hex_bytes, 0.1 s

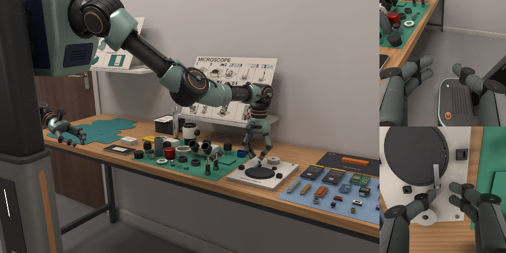R 237 473 1263, -4 100 -2, -81 -2 59, 19, tips 0 -19 146, 12 18 147, -12 17 147. L -464 430 1364, 77 47 -43, -48 0 -88, 30, tips 0 24 145, 12 -23 146, -12 -23 146. Base. Camera 532, -1 27 96, 100 3 0

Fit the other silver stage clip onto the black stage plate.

83491E7EA8047F871BD88800800800800800800800800800800800800800800800C41800800800800800800800800800800800800
